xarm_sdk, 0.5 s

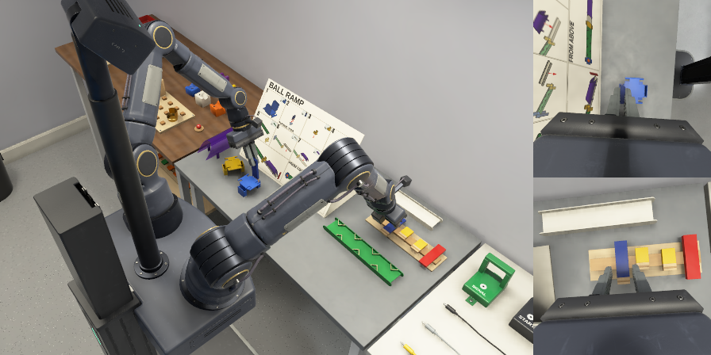R 639 -255 863, 46 0 -89, 0 -100 0, 36. L 456 183 909, 0 -43 -90, -100 0 0, 7. Base. Camera -272 -768 2015, 45 55 -70, 77 -64 -1
right.set_servo_cartesian([638.8, -254.7, 863.4, -179.9, -27.1, -0.1])
right.set_gripper_position(277)
left.set_servo_cartesian([455.9, 182.8, 908.6, -179.9, -25.8, -90.3])
left.set_gripper_position(52)
base.move(0.0, 0.0, 0.0)

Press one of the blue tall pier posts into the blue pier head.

right.set_servo_cartesian([638.7, -254.7, 863.5, -179.9, -27.1, -0.1])
left.set_servo_cartesian([456.3, 175.7, 900.6, -180.1, -20.9, -90.2])
left.set_gripper_position(3)
